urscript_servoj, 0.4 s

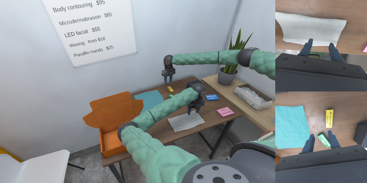R joints 76 33 -88 76 79 -81 41, 924 -195 142, 0 0 -100, 4 -100 0, 42. L joints 54 12 -81 106 55 -99 75, 564 -177 93, 0 0 -100, -23 -97 0, 51. Torso joints 810. Base. Camera 100 354 856, 74 -22 -64, -38 -92 -12
servoj([1.3178, 0.5757, -1.5366, 1.3229, 1.3835, -1.4097, 0.7230]) # right
rq_move(158) # right
servoj([0.9348, 0.2091, -1.4123, 1.8490, 0.9600, -1.7331, 1.3071]) # left
rq_move(137) # left
set_torso([0.810])
set_base([0.000, 0.000, 0.0000])

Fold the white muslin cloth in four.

servoj([1.3172, 0.5749, -1.5372, 1.3228, 1.3826, -1.4091, 0.7237]) # right
servoj([0.9199, 0.1145, -1.4423, 1.7372, 0.9231, -1.7213, 1.3667]) # left
set_torso([0.811])
set_base([0.000, 0.000, 0.0001])
